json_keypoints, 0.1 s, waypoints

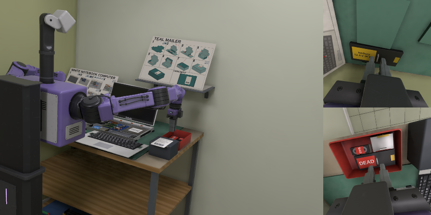R 591 -405 910, 0 1 -100, -100 -1 0, 16. L 604 504 862, -1 26 -97, -100 -3 0, 16. Base. Camera -1002 -1055 1486, 88 40 -26, 44 -89 10
{"right": {"points": [591.3, -406.2, 1029.9, 609.5, -405.1, 909.9, 573.1, -405.4, 909.9]}, "left": {"points": [605.6, 472.6, 977.9, 586.6, 503.2, 862.0, 622.3, 504.2, 862.0]}, "base": [0.0, 0.0, 0.000]}

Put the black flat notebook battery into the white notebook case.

{"right": {"points": [589.9, -405.6, 1029.3, 609.2, -405.0, 909.5, 572.8, -405.3, 909.2]}, "left": {"points": [604.4, 473.1, 972.1, 586.6, 503.2, 855.9, 622.3, 503.9, 856.1]}, "base": [0.0, 0.0, 0.001]}
